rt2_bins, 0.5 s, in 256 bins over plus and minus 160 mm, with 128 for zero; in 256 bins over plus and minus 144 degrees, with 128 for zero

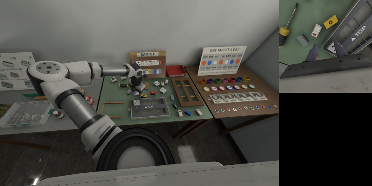R 672 -17 81, -1 1 -100, -67 -74 0, 52. Base. Head -4 53. Camera 244 -6 650, 61 -5 -79, -8 -100 0

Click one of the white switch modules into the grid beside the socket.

0 161 124 117 128 128 163 135 128 128 128 128 128
